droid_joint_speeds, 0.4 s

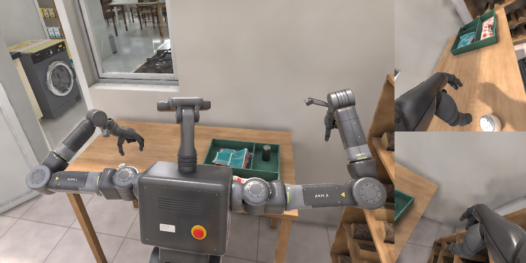R joints 129 85 -64 102 82 -102 27, 452 -498 983, 0 0 -100, 97 -26 0, 39, tips 15 9 124, 15 84 126, 6 43 74, -10 41 66, -22 39 59. L joints 123 98 -73 124 122 -82 -22, 367 336 886, 1 0 -100, -57 82 -1, 69, tips 15 -5 125, 23 -89 126, 6 -89 126, -10 -40 66, -22 -39 60. Torso joints 90. Base. Camera -551 -209 1605, 82 21 -53, 20 -98 -6

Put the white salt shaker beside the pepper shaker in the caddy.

[-0.01, 0.00, -0.01, 0.00, 0.00, 0.01, 0.00, 0.59, 0.000, 0.000, 0.000, 0.000, 0.000, 0.000, 0.000, 0.000, 0.000, 0.000, 0.000, 0.000, 0.000, 0.000, 0.000, 0.15, 0.25, -0.18, 0.02, 0.04, -0.09, -0.21, 0.28, 0.000, 0.000, 0.000, 0.000, 0.000, 0.000, 0.000, 0.000, 0.000, 0.000, 0.000, 0.000, 0.000, 0.000, 0.000, 0.002, 0.000, 0.000, 0.000]
